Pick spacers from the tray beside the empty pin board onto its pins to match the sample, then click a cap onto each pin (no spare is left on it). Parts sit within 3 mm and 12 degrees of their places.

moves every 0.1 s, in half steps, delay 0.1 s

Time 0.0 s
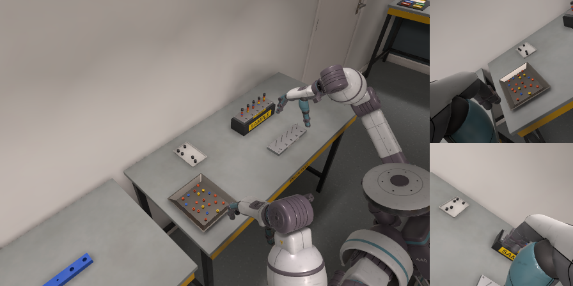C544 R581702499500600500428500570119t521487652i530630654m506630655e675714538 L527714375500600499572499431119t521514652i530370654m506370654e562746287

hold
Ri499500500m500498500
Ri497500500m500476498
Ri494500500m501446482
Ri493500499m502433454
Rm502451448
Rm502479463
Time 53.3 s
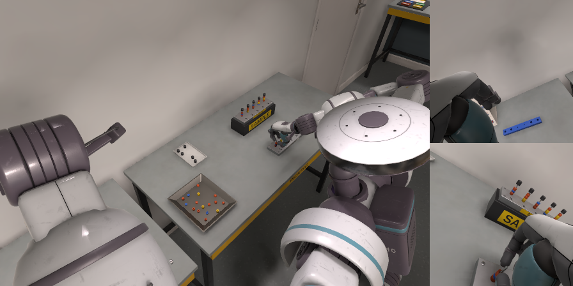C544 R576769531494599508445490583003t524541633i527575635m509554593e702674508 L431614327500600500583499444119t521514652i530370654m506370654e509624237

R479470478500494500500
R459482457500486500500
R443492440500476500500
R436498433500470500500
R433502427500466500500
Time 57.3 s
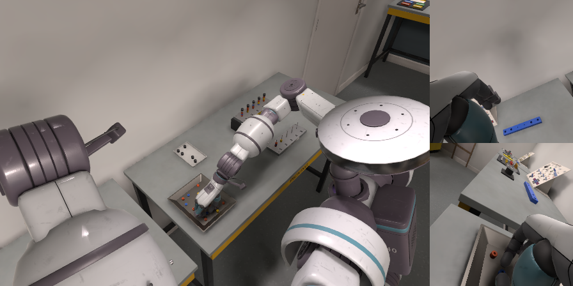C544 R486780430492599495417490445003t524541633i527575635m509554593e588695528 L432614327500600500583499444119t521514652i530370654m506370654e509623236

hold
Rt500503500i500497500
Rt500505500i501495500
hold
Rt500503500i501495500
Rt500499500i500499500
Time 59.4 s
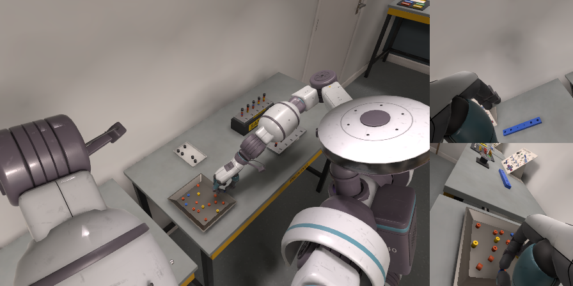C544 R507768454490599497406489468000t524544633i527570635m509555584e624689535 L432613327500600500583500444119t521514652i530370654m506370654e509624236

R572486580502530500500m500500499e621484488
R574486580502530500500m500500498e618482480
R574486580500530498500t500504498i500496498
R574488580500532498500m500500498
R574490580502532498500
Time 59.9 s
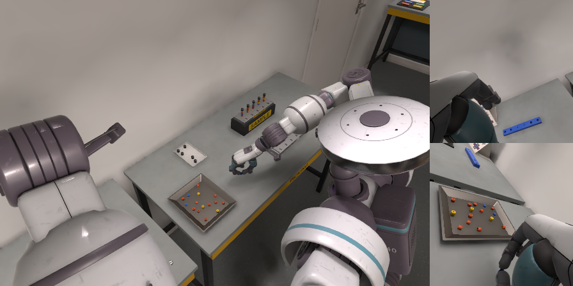C544 R527764476489599499401489495000t525544633i527570636m509555583e658684531 L432614327500600500583500444119t521514652i530370654m506370654e509624236

R574490580502530500500
R574488580500530500500
R574490580500532498500t500502499i500497499
R574492580502532498500m500500501
R574492582502530500500m500500502e581482448
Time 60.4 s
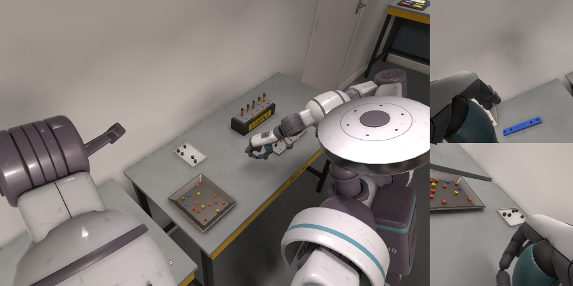C544 R548762498490599502404490525000t524544633i527570636m509555582e687679518 L432614327500600500583500444119t521514652i530370654m506370654e509624236

R574492582500530500500m500500503e576488443
R574492580500530500500
R574494580500532498500
R574492580502532498500
R574496580502530500500e549492452
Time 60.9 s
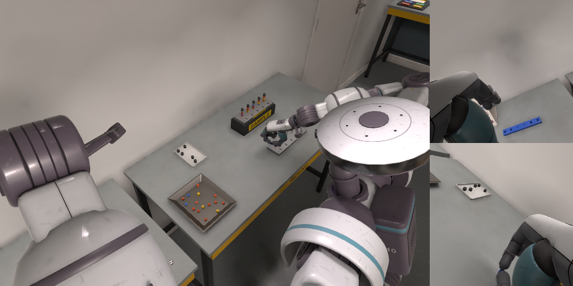C544 R566760518491599504413490549000t524544633i527570636m509555584e706674504 L432614327500600500583500444119t521514652i530370654m506370654e509624236

R574498580502530500500e543498455
R574498580500532500500e538496459
R574502580500532498500e530496466
R572504578502528498500e525498471
R567510575502524500500e519498476
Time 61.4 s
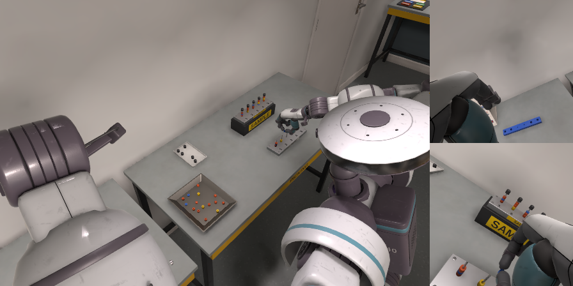C544 R586759540492600506431490572000t524544633i527570636m509555585e717672492 L432614327500600500583499444119t521514652i530370654m506370654e509624236

R556514562502518500500e512498484
R539522540
R518516520
R507510507500502498500
hold
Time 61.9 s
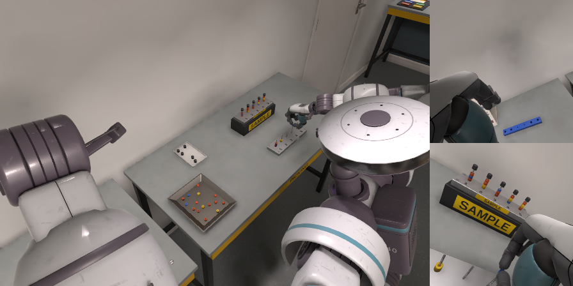C544 R601763556494600508443490582000t524544633i527570636m509555585e720672488 L432614327500600500583499444119t521514652i530370654m506370654e509623236

hold
hold
R500504500
R500510500
R498514500
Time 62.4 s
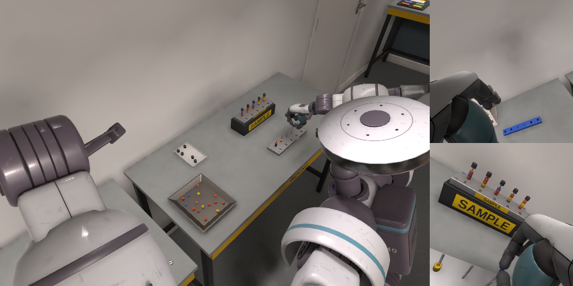C544 R601763556494600507444491582000t524544633i527570636m509555585e720672489 L431614327500600500583499444119t521514652i530370654m506370654e509623236

R498514500
R500520500
R500528500
R500534500
R500534500
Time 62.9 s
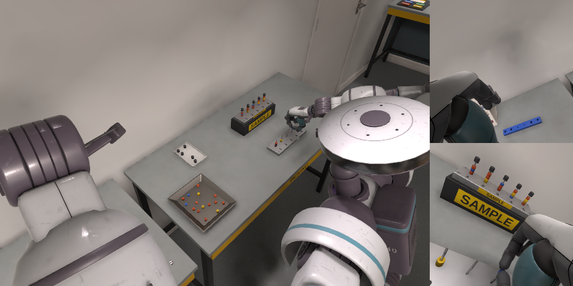C544 R601769556494600507444491582000t524544633i527570636m509555585e719672491 L432614327500600500583499444119t521514652i530370654m506370654e509623236

R500530500
R500526500e498510504
R500516500
hold
hold
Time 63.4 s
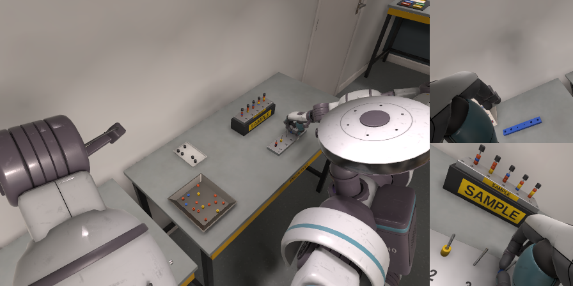C544 R601776556494600507444491582000t524544633i527570636m509555585e717675493 L431614327500600500583499444119t521514652i530370654m506370654e509623236

hold
Ri500498499
Rt500501500i500499500
Rt500499500i500501500
hold
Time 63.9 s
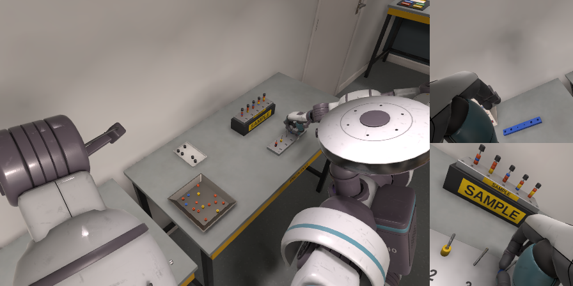C544 R601776556494600507444491582000t524544633i527570636m509555585e717674493 L431614327500600500583499444119t521514652i530370654m506370654e509623236

Rt500498500i500502500
Rt500496500i499505500m500500503
Rt500497500m500500506
Rt500499500m500500506
Ri500501499m499500505
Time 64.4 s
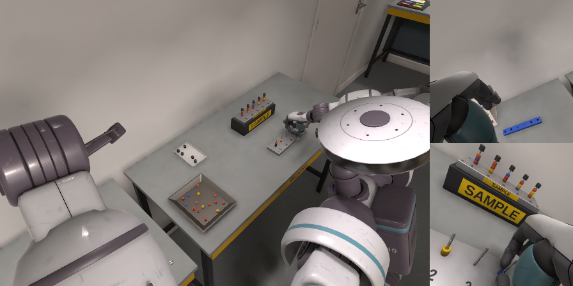C544 R601776556494600507444491582003t524541633i527574636m509554587e717674493 L432614327500600500583499444119t521514652i530370654m506370654e509623236

hold
R500498500
R500484500m500500501
R500468500
R500452500
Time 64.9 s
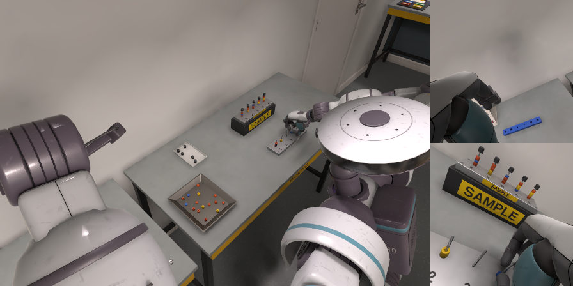C544 R601774556494600507444491582004t524541633i527575635m508554593e717674492 L431614327500600500583499444119t521514652i530370654m506370654e509623236

R500446496
R489452489
R473464479e502504500
R449478460500498500500e486512518
R429486446500496500500e474514533
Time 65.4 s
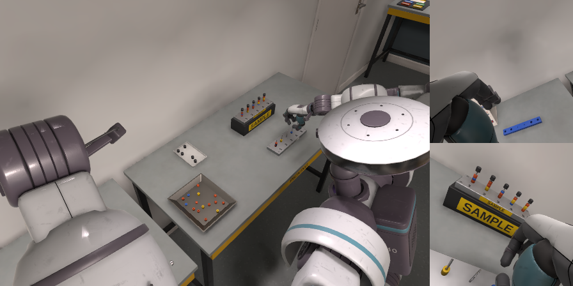C544 R597762553494600508444490582004t524541633i527575635m508554593e719672490 L432614327500600500583499444119t521514652i530370654m506370654e509623236

R418494437e461516547
R416496433500496500500
R415500431
R415502431500496500500
R415504431500496500500
